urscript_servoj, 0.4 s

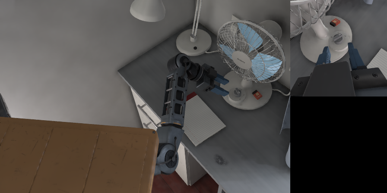R joints 54 45 -52 77 -17 -98 76, 864 -432 83, 1 -78 -62, -100 -2 0, 46. Torso joints 294. Camera 146 -376 1092, 53 21 -82, 16 -98 -15
servoj([0.9386, 0.7869, -0.8995, 1.3452, -0.2999, -1.7100, 1.3276])
rq_move(131)
set_torso([0.294])

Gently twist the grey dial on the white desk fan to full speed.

servoj([1.0305, 0.7183, -0.8863, 1.6717, -0.1195, -1.8370, 1.0966])
